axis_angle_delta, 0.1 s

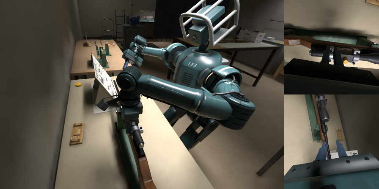R 448 -64 297, 51 51 -69, 81 -2 59, 30. L 524 274 235, 0 0 -100, -12 -99 0, 13. Base. Camera 622 625 629, -31 -77 -55, -94 33 7

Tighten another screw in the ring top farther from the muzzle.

right position: 0.0 0.0 0.0
left position: -0.1 0.3 0.0; rotation: 0.00 0.00 1.00 26.0; gripper: 2.2
base: 0.0 0.0 0.0
